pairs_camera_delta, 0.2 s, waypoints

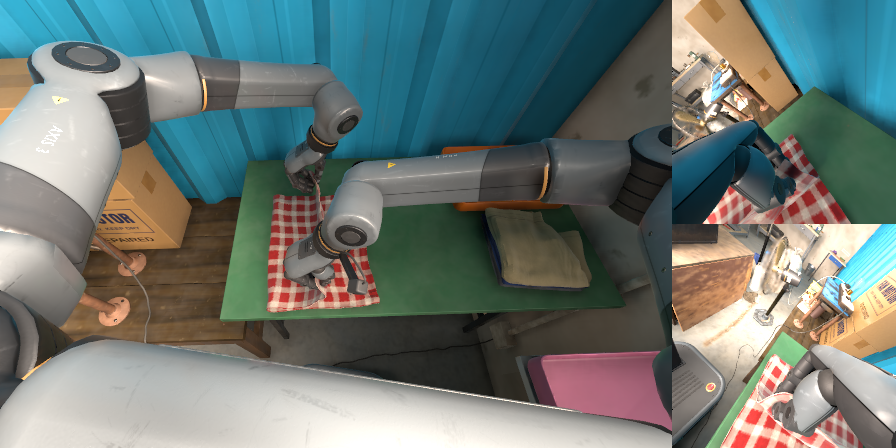R -41 115 565, 18 53 83, -98 9 16, 0, tips 16 32 122, 23 45 123, 6 44 123, -13 47 121. L -63 -109 704, 18 52 83, 98 -10 -15, 0, tips 17 -33 122, 23 -46 123, 6 -45 123, -13 -47 121. Base. Head 8 58. Camera 639, 0 -53 -85

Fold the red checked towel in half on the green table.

R: position x=+18 y=+9 z=+16 rotation rx=-0.3 ry=+1.4 rz=+2.7 thumb thumb_x=+2 thumb_y=+17 thumb_z=-6 index index_x=-1 index_y=-11 index_z=-5 middle middle_x=+0 middle_y=-3 middle_z=-2 ring ring_x=+0 ring_y=+0 ring_z=+0 | L: position x=+18 y=+8 z=+15 rotation rx=+0.5 ry=-1.3 rz=-2.2 thumb thumb_x=+2 thumb_y=-9 thumb_z=-3 index index_x=-1 index_y=+7 index_z=-3 middle middle_x=+0 middle_y=+2 middle_z=-1 ring ring_x=-1 ring_y=-1 ring_z=+0
